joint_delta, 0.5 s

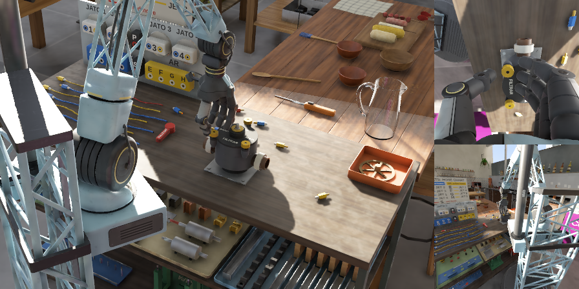R joints -36 19 -9 125 4 36 0, 506 238 991, 0 -1 -100, 91 42 0, 39, tips 0 -32 176, 30 30 178, 0 30 178, -30 30 178. Torso joints 518. Base. Camera -321 -1158 2010, 43 71 -56, 87 -50 4

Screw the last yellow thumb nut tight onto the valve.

R599497609501442496009501t500500500i500500500m500500500r500500500 T501 B500500500
